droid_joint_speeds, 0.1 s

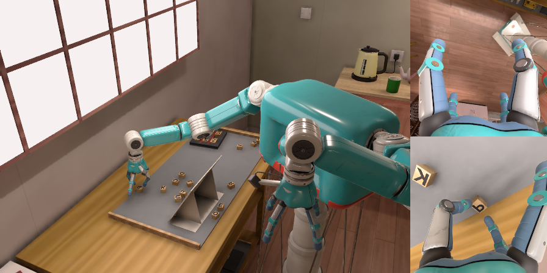R joints 31 44 -5 57 43 -92 38, 483 -545 52, 0 1 -100, 68 -74 0, 33, tips 0 -23 123, 96 0 108, 0 23 123, -98 0 106. L joints 93 68 -59 88 -74 112 -45, 464 319 461, 0 0 -100, 0 -100 0, 126, tips 0 73 123, 73 0 123, 0 -73 123, -73 0 123. Torso joints 531. Base. Camera 957 747 1043, -47 -73 -49, -84 54 -2

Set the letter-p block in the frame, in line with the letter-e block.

[0.06, -0.06, -0.06, -0.23, -0.04, 0.13, -0.12, 0.74, 0.000, 0.000, 0.000, 0.000, 0.000, 0.000, 0.000, 0.000, 0.000, 0.000, 0.000, 0.000, 0.00, 0.00, 0.00, 0.00, 0.00, 0.00, 0.00, 0.00, 0.000, 0.000, 0.000, 0.000, 0.000, 0.000, 0.000, 0.000, 0.000, 0.000, 0.000, 0.000, 0.000, 0.000, 0.000, 0.00]
